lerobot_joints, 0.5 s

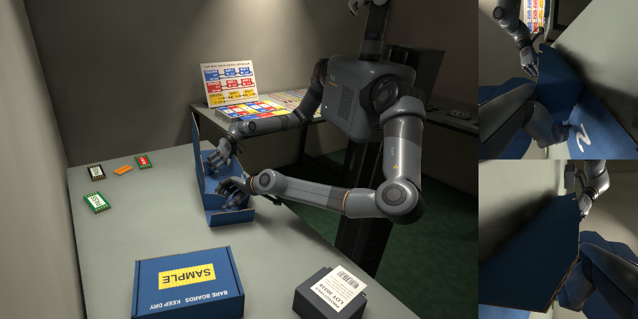R joints -1 33 -20 112 59 -33 -90, 578 -152 51, 81 6 -58, 3 99 15, 0, tips 16 38 107, 24 51 109, 6 45 64, -14 43 57. L joints 19 52 -59 111 9 -19 -15, 542 77 32, 70 -2 -71, -7 99 -10, 27, tips 17 -24 123, 25 -68 124, 6 -66 125, -14 -66 121. Torso joints 660. Base. Camera 665 915 644, -18 -87 -46, -98 19 3
{"right_j1.pos": -1.1, "right_j2.pos": 32.8, "right_j3.pos": -20.3, "right_j4.pos": 111.7, "right_j5.pos": 58.7, "right_j6.pos": -32.9, "right_j7.pos": -90.2, "right_grip.pos": 0, "right_thumb_x.pos": 15.8, "right_thumb_y.pos": 37.6, "right_thumb_z.pos": 106.9, "right_index_x.pos": 24.3, "right_index_y.pos": 50.7, "right_index_z.pos": 108.6, "right_middle_x.pos": 5.6, "right_middle_y.pos": 45.0, "right_middle_z.pos": 63.6, "right_ring_x.pos": -13.5, "right_ring_y.pos": 42.6, "right_ring_z.pos": 56.7, "left_j1.pos": 19.4, "left_j2.pos": 52.4, "left_j3.pos": -59.0, "left_j4.pos": 110.6, "left_j5.pos": 9.2, "left_j6.pos": -19.1, "left_j7.pos": -14.8, "left_grip.pos": 28, "left_thumb_x.pos": 16.8, "left_thumb_y.pos": -23.5, "left_thumb_z.pos": 123.3, "left_index_x.pos": 25.4, "left_index_y.pos": -67.9, "left_index_z.pos": 124.5, "left_middle_x.pos": 5.6, "left_middle_y.pos": -65.9, "left_middle_z.pos": 124.5, "left_ring_x.pos": -14.3, "left_ring_y.pos": -66.4, "left_ring_z.pos": 120.9, "t1.pos": 660.5, "forward.pos": 0.0, "left.pos": 0.0, "turn_left.pos": 0.0}

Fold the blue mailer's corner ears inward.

{"right_j1.pos": -0.7, "right_j2.pos": 32.6, "right_j3.pos": -20.5, "right_j4.pos": 110.8, "right_j5.pos": 58.3, "right_j6.pos": -33.1, "right_j7.pos": -90.1, "right_grip.pos": 0, "right_thumb_x.pos": 22.6, "right_thumb_y.pos": 59.6, "right_thumb_z.pos": 92.8, "right_index_x.pos": 23.3, "right_index_y.pos": 28.7, "right_index_z.pos": 89.6, "right_middle_x.pos": 5.6, "right_middle_y.pos": 45.1, "right_middle_z.pos": 63.6, "right_ring_x.pos": -13.5, "right_ring_y.pos": 42.7, "right_ring_z.pos": 56.7, "left_j1.pos": 23.4, "left_j2.pos": 49.4, "left_j3.pos": -61.0, "left_j4.pos": 103.7, "left_j5.pos": 11.5, "left_j6.pos": -16.6, "left_j7.pos": -15.9, "left_grip.pos": 21, "left_thumb_x.pos": 16.8, "left_thumb_y.pos": -20.7, "left_thumb_z.pos": 123.3, "left_index_x.pos": 25.1, "left_index_y.pos": -60.1, "left_index_z.pos": 124.5, "left_middle_x.pos": 5.6, "left_middle_y.pos": -56.1, "left_middle_z.pos": 124.6, "left_ring_x.pos": -13.9, "left_ring_y.pos": -56.7, "left_ring_z.pos": 121.0, "t1.pos": 659.9, "forward.pos": 0.0, "left.pos": 0.0, "turn_left.pos": 0.0}
